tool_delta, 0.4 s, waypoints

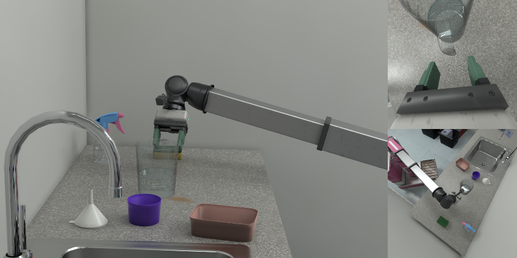R -63 491 1846, -12 79 -61, -98 0 19, 60. Camera 601, 1 23 97, 100 -3 0

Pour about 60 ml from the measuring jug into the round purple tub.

R516498542500505500489
